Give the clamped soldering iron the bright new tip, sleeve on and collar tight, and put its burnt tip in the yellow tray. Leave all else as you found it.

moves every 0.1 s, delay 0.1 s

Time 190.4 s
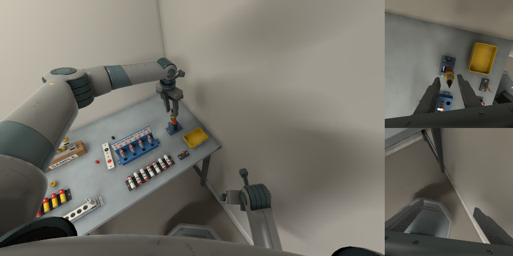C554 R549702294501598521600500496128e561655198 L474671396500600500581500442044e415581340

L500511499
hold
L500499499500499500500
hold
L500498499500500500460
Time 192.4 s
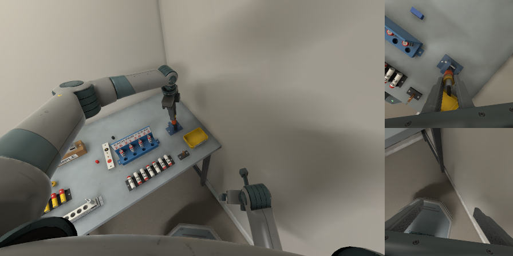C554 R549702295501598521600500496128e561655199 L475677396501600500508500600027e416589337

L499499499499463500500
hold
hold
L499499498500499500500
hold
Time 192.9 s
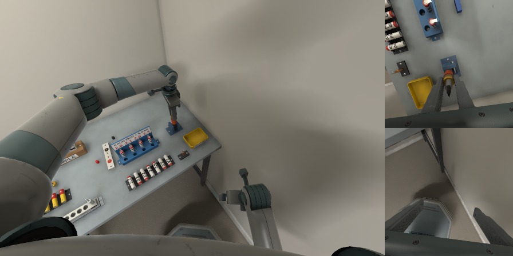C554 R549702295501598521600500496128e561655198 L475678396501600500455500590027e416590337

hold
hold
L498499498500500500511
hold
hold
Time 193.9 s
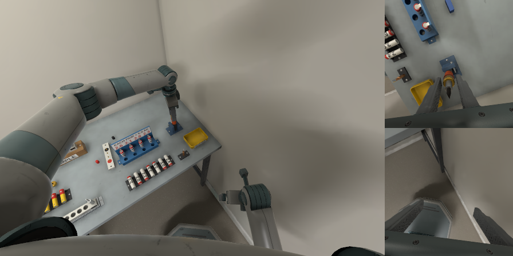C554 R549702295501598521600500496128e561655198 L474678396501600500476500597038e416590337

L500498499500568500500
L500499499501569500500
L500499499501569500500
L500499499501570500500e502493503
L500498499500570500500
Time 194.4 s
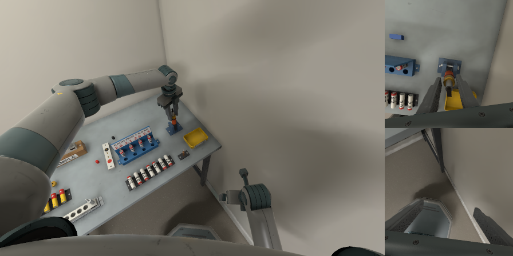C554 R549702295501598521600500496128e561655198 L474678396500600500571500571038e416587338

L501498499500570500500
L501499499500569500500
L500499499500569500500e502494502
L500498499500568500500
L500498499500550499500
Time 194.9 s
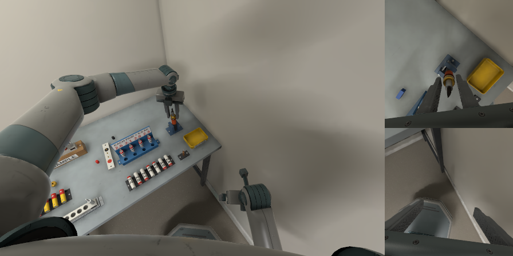C554 R549702295501598521600500496128e561655198 L474678396500600500596500473038e417585339

L501499499500528499462
L500499498
hold
hold
L500499499500498500500
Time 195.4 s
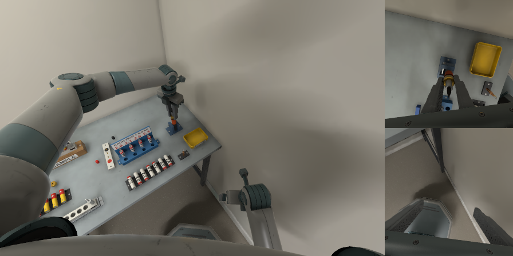C554 R549702294501598521600500496128e561655198 L475677396501600500581499442026e416583339

L500499499500481500500
L500499499500458500500
L500499499500440500500e501503499
L500499499500433500500
L500499499500431500500
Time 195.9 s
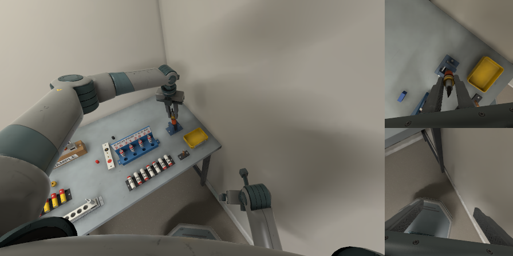C554 R549702295501598521600500496128e561655198 L475677396501600500599499488026e416584339

L500499499500431500500
L500499499499430500500e503505499
L500499499499430500500
L500499499499430500500
L500499499499431500500
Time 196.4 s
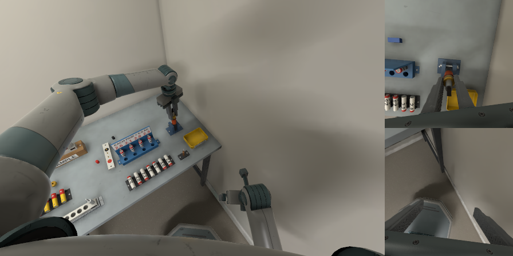C554 R549702295501598521600500496128e561655199 L475677396501600500559499581026e416587338

L500499499499431500500
L500499499499430500500e504506499
L500499499499430500500
L500499499499430500500
L500499499499431500500
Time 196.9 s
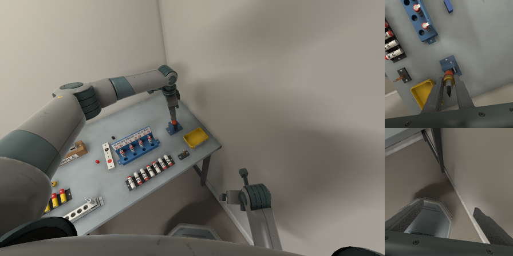C554 R549702295501598521600500496128e561655199 L474677396500600501459499591026e416590337

L500499499499431500500e504507498
L500499499499430499500
L500499499499430499500
L500499499499430499500e503508497
L500499499500430499500
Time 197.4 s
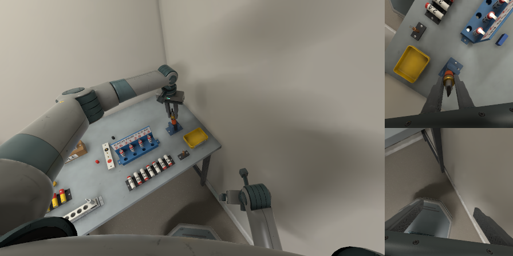C554 R549702295501598521600500496128e561655199 L474677396500600500400500510026e416593336

L500499499500430500500
L500499499500430500500
L500499499500429500500e504510497
L500499499500428500500
L500499499500427500500
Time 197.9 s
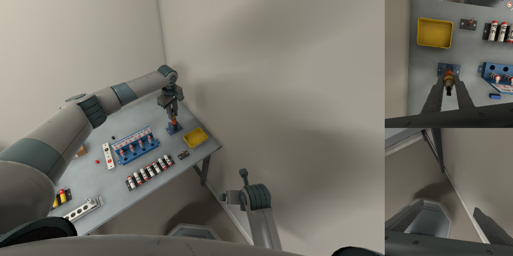C554 R549702295501598521600500496128e561655198 L475677396500600500444500417026e417598334

L500499499500427500500e506511496
L500499499500428500500
L500499499500447500500
L499499499500471500500
hold
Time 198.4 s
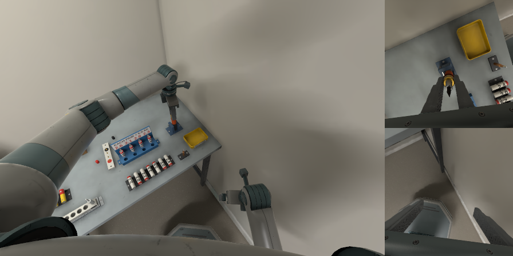C554 R549702295501598521600500496128e561655198 L475677396500600500537500407026e419602332

L500499499500497500500
hold
hold
L500499499500500500511
hold
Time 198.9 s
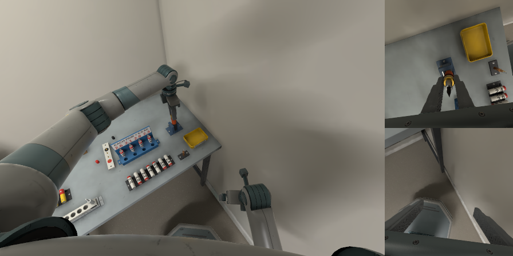C554 R549702295501598521600500496128e561655199 L475677396500600500542500409026e419603332

hold
hold
L500499499500502500500
L500499499500520500500
L500499499500544500500e498490505
L500498499500563500500
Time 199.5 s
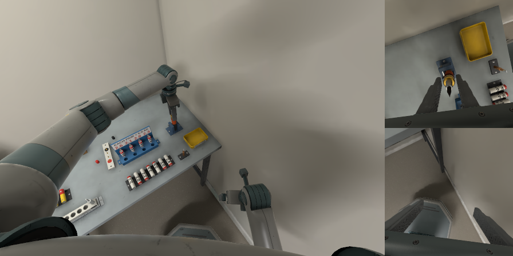C554 R549702295501598521600500496128e561655198 L475677396500600500540500408037e419603332

L500498499500571500500
L500499498500572500500
L500499499500573500500e498487505
L500499498500572500500
L500498499500571499500
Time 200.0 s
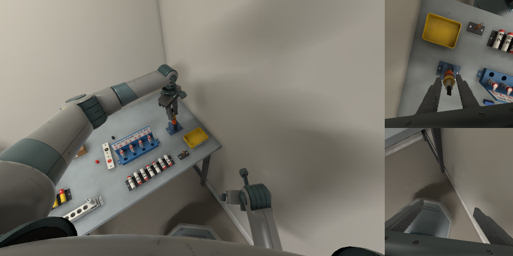C554 R549701295501598521600500496128e561655198 L475677396500600500440500420037e417598334

L500498499500570499500
L500499499500569500500e502490505
L500499499500569500500
L500499499500569500500
L501499498500570500500
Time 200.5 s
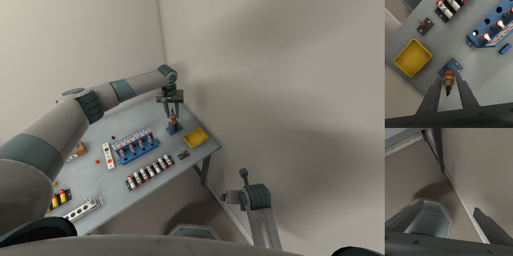C554 R549702295501598521600500496128e561655198 L474677396500600500401500514037e417593336

L500499499501570500500e500490504
L500498499501570500500
L500498499501569500500
L500499498500569500500
L500499499500569500500
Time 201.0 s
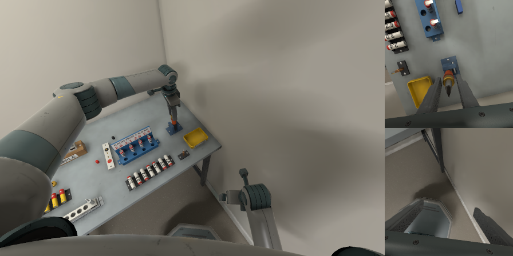C554 R549702295501598521600500496128e561655198 L475677396500600500464500593037e416589337

L500499499500570500500e503492504
L501499499500570500500
L500498499500570500500
L500498499500569500500
L500499499500569499500e502495502
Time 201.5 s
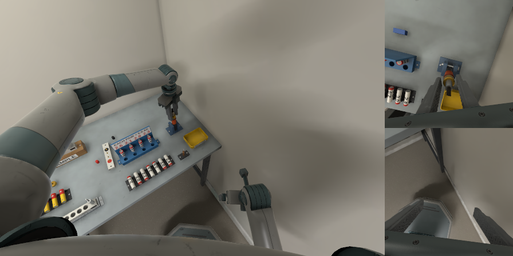C554 R549702294501598521600500496128e561655198 L475677396500600500563500578037e416586338

L500499499501569499500
L500499499501569499500
L500499498501570500500e502494503
L500499499500568500500
L501498499500551500500
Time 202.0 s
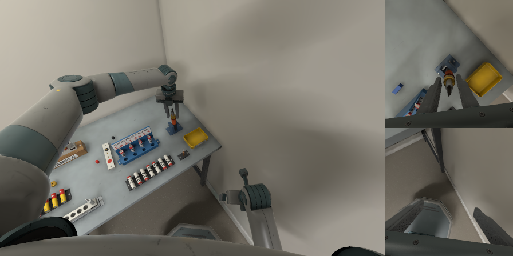C554 R549702295501598521600500496128e561655198 L474677396501600500600499494037e416584339

L500499499500528500462
hold
L500499499
hold
L500499499500498500500
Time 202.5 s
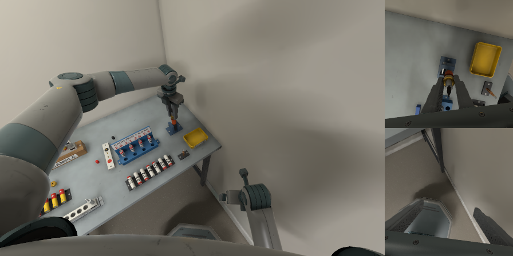C554 R549702295501598521600500496128e561655198 L475677396500600500581500442027e416583339

L500499499500481500500
L500499499500458500500
L500499499500440500500e501503499
L500499499500433500500
L500499499500431500500
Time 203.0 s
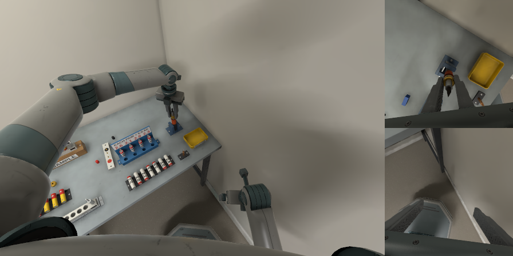C554 R549702295501598521600500496128e561655198 L475677396500600500598500478026e416584339

L500499499500431500500
L500499499499430500500e503505499
L500499499499430500500
L500499499499430500500
L500499499499431500500
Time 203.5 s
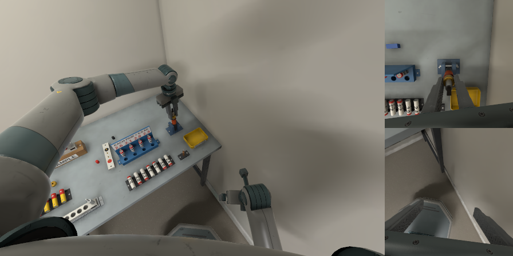C554 R549702295501598521600500496128e561655199 L475677396501600500567500574027e416586338

L500499499499431500500e503506499
L500499499499431500500
L500499499499430500500
L500499499499430500500
L500499499499430500500e504507498
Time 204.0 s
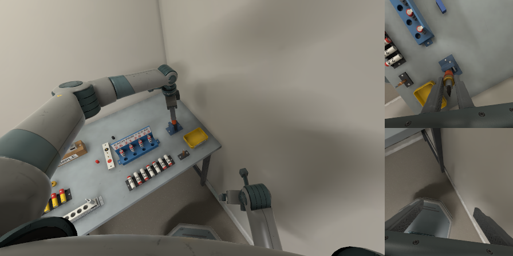C554 R549702295501598521600500496128e561655199 L474677396500600501469500595026e416589337

L500499499499430500500
L500499499499430500500
L500499499500431500500
L500499499500431500500e503508497
L500499499500431499500
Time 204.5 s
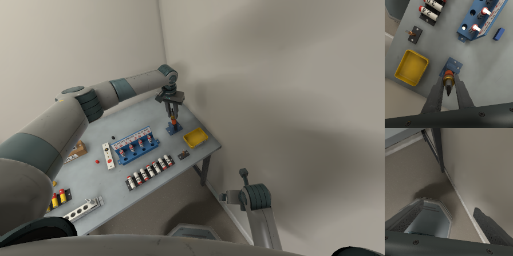C554 R549702295501598521600500496128e561655199 L474677396500600500402500520026e416593336

L500499499500430500500
L500499499500429500500e504509497
L500499499500428500500
L500499499500428500500
L500499499500427500500
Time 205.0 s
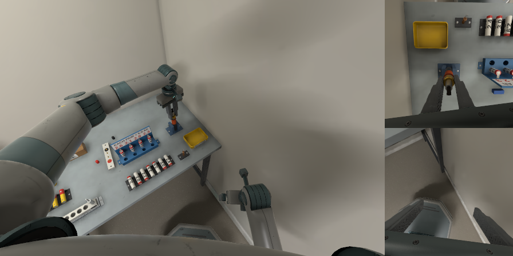C554 R549702295501598521600500496128e561655198 L475677396500600500435500424026e417597334

L500499499500427500500e505510496
L500499499500428500500
L500499499500447500500
L500499499500471500500
hold
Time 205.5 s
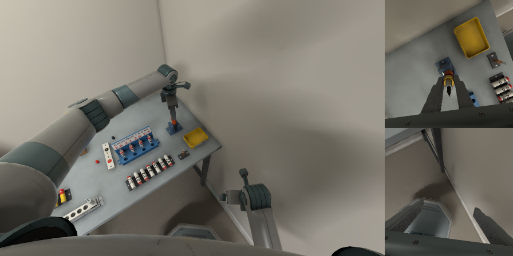C554 R549702295501598521600500496128e561655198 L475677396500600500533500406026e419602332

hold
hold
L500499499500500500511
hold
hold
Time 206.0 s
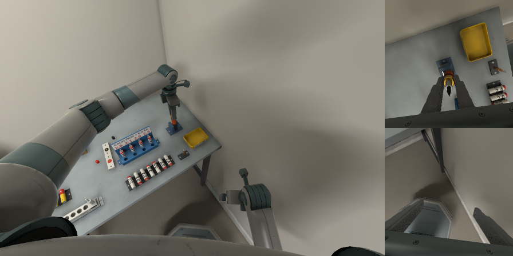C554 R549702295501598521600500496128e561655198 L475677396500600500542500409037e419602332

hold
L500498499500501500500
L500498499500520500500
L500499499500544500500
L500499499500563500500e497488505
L500499499500570499500
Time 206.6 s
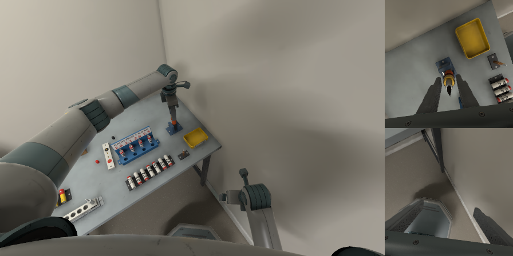C554 R549702295501598521600500496128e561655198 L475677396500600500521500402037e419601332

L500499499500571500500
L500499499500571500500e498488504
L500499498500570500500
L500498499500570499500
L500498498500570499500
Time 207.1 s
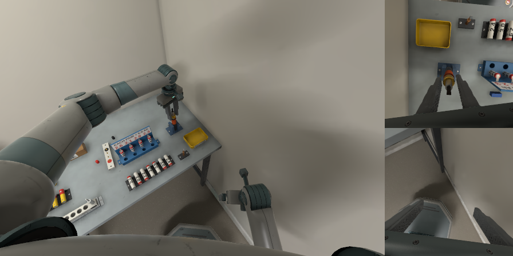C554 R549702295501598521600500496128e561655198 L474677396500600500425500434037e417596335

L500499498500569500500e500489505
L500499499501569500500
L501499499501569500500
L501499499500570500500
L500498499500570500500e502490504
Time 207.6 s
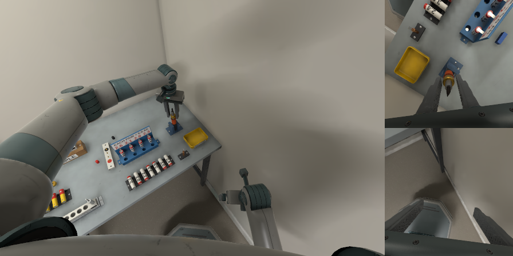C554 R549702295501598521600500496128e561655198 L474677396500600500405500533037e416592336

L500498499500570500500
L500499499500569500500
L500499499500569500500
L500499499501569500500e501492503
L500499499501570500500
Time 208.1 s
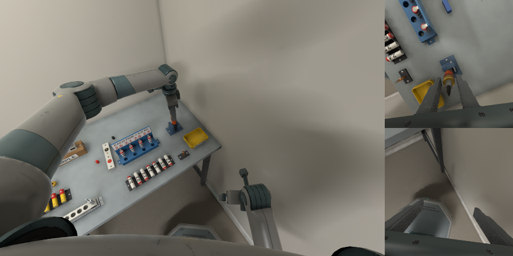C554 R549702295501598521600500496128e561655198 L475677396500600500482501598037e416589337

L500499499501570500500
L500498499500570500500
L500498499500569500500
L500499499500569500500e502493503
L500499498500570500500
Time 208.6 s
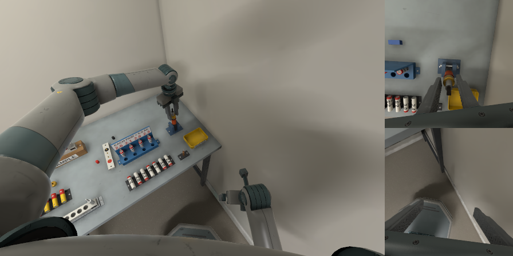C554 R549702295501598521600500496128e561655198 L475677396500600500577500564037e416586338

L500499499500568500500
L500498499500551499500
L500499499500528499462
hold
hold
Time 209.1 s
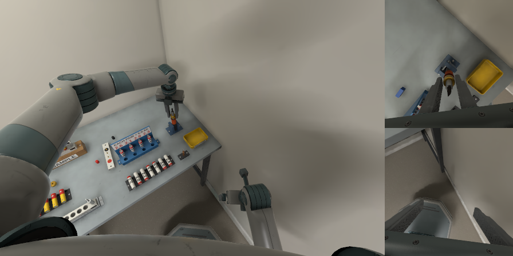C554 R549702294501598521600500496128e561655198 L474676396500600500599500486032e416584339

hold
L500499499500498500500
L500499499500481500500
L500499499500458500500e502502500
L500499499500440500500
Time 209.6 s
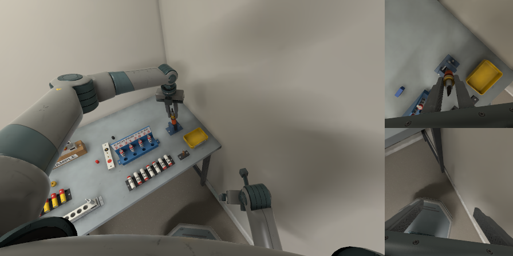C554 R549702295501598521600500496128e561655198 L475676396501600500600499494026e416584339

L500499499500433500500
L500499499500431500500
L500499499500431500500e503504500
L500499499500430500500
L500499499499430500500
